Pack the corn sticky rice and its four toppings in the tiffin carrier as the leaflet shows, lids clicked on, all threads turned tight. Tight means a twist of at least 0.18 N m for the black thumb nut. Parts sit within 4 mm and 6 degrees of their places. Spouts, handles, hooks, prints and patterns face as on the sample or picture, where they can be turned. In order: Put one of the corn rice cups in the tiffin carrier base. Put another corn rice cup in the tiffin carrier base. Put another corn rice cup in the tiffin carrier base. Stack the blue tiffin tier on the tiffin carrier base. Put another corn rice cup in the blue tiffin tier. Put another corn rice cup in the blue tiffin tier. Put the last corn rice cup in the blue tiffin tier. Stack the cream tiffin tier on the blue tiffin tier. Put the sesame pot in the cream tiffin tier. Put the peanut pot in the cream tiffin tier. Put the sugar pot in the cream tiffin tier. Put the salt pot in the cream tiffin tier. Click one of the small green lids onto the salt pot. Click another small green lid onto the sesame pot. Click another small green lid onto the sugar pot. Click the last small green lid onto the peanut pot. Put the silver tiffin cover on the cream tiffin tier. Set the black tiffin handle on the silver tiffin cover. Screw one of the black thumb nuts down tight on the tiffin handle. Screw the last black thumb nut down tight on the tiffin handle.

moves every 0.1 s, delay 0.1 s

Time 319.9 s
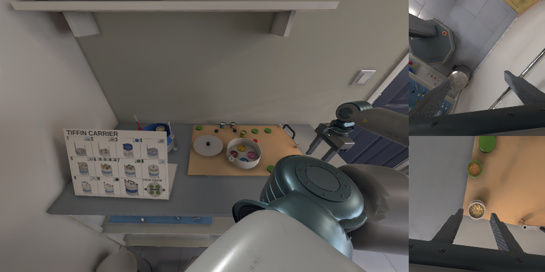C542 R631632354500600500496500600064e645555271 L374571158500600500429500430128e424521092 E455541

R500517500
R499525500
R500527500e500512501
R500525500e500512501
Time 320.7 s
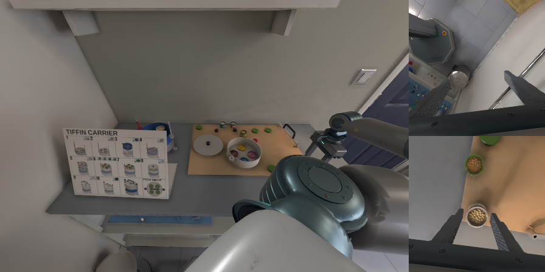C542 R631643354500600500496500600064e645559272 L374570158500600500429500430128e425520092 E455541

hold
hold
R500499500500500499483
hold
hold
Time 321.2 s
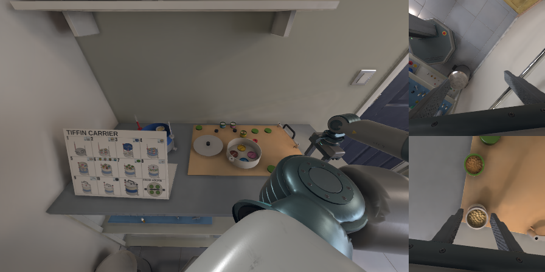C542 R631645354500600500496500600064e645560272 L374571158500600500429500430128e425520092 E455541

R500500500500500500500
hold
hold
hold
hold
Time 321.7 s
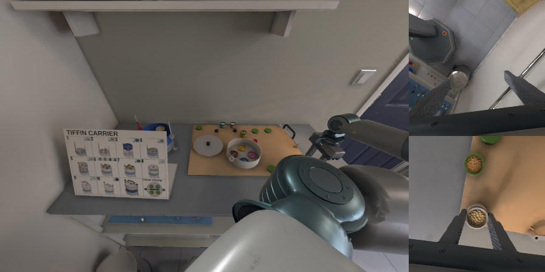C542 R631645354500600500496500600049e645560272 L374571158500600500429500430128e425520092 E455541

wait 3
R500494500500500500497
R499486501
R491474504
R480467509e500490511
R464469518e500492523
